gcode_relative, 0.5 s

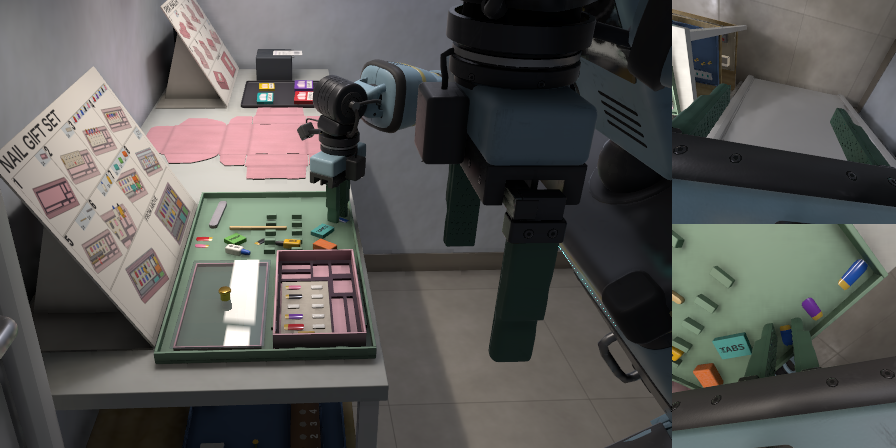R 432 -450 19, 0 0 -100, -58 -82 0, 18. L 387 261 332, 0 0 -100, 0 100 0, 110. Base. Camera 494 582 536, -5 -88 -46, -100 5 2

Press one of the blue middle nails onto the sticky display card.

T1 G91 G1 X2.3 Y2.8 Z-1.0
